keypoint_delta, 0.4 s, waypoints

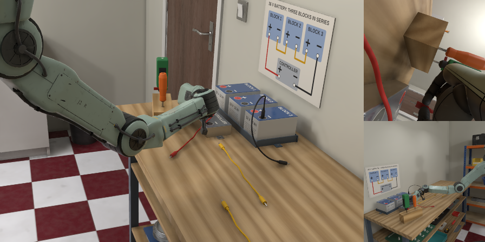R 93 591 1526, 48 32 82, -86 -2 51, 0, tips 23 43 129, 25 66 131, 8 55 75, -14 52 67. Base. Camera 1530, 2 40 91, 100 -4 0

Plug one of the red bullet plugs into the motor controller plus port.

R496524497506482503506483503t501509496i502489493m500500500r500500500
